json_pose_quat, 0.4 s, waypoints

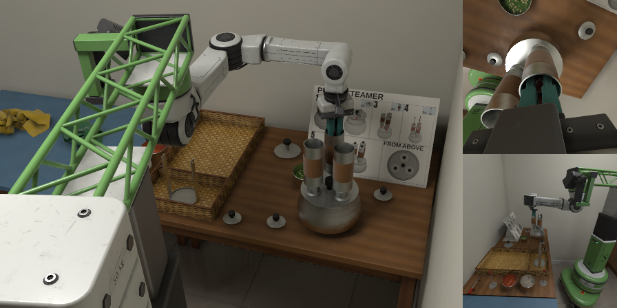R 599 -414 298, 0 0 -100, 28 -96 0, 12. Base. Camera -796 -369 1249, 79 15 -59, 13 -99 -8
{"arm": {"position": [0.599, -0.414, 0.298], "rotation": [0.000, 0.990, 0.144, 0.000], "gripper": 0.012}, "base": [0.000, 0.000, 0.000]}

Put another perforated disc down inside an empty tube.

{"arm": {"position": [0.599, -0.414, 0.308], "rotation": [0.001, 0.990, 0.144, 0.000], "gripper": 0.027}}
